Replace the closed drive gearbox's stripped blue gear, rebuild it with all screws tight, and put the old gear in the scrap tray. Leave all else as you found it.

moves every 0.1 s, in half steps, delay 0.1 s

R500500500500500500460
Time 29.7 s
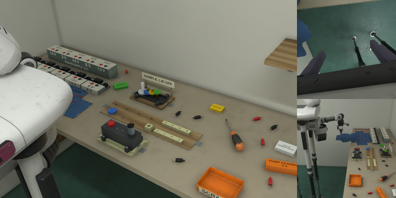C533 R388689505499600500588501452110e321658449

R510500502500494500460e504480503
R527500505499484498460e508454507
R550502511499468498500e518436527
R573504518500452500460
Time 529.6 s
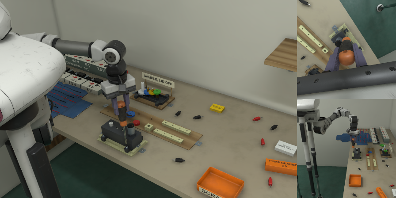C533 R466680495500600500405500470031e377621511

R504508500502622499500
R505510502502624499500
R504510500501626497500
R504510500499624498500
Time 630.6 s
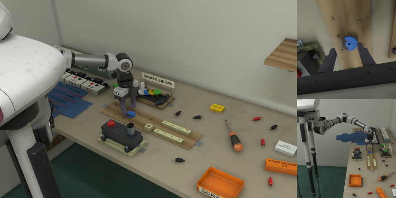C533 R466718552500600500560500580052e385636517

hold
hold
R499512498
R499526498
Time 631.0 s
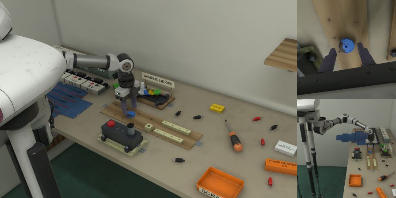C533 R467719553500600500560500580052e386637518

R501532497
R502528499
R500516500
hold
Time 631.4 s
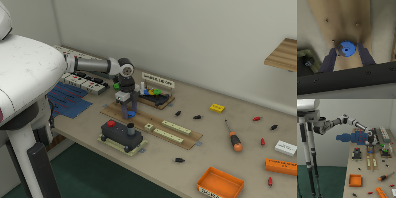C533 R467724553500600500560500580052e387640518

hold
R500500500500500500495
hold
hold
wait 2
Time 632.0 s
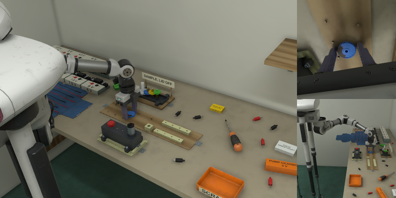C533 R467725553500600500560500580048e387640518

R500500500500500500495
hold
R500500500500500500495
hold
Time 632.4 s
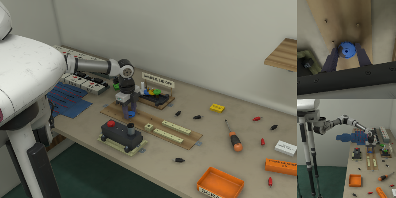C533 R467725553500600500560500580041e387640518

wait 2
R500500500500500500495
hold
R500500500500500500504
hold
R500490500
R501472497
R506460490
R515458480
